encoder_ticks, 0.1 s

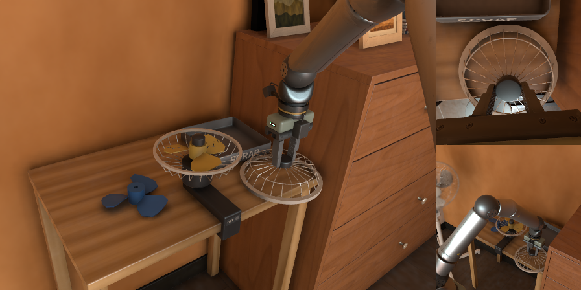R joints 27 36 4 98 -4 46 -21, 534 -220 60, 0 0 -100, 0 -100 0, 42. Torso joints 381. Camera 34 387 521, 68 -54 -49, -60 -80 6
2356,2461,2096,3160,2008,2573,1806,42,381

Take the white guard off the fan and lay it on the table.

2356,2462,2096,3160,2008,2571,1806,63,381
